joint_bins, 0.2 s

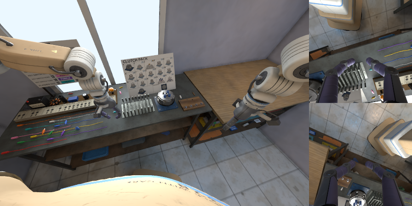R joints 108 42 -102 114 -84 12 26, 360 -282 1029, -1 0 -100, -71 71 0, 24, tips 0 -21 146, 0 20 147. L joints 108 37 -119 112 -68 6 80, 363 274 971, 0 0 -100, -14 99 0, 28, tips 0 22 146, 0 -22 146. Torso joints 572. Base. Head 8 49. Camera 95 10 1438, 64 9 -76, 14 -99 0

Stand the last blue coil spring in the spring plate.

128 128 128 128 128 128 128 48 128 128 128 128 128 128 125 157 115 125 134 119 95 56 128 128 128 128 128 128 128 128 128 128 128 128
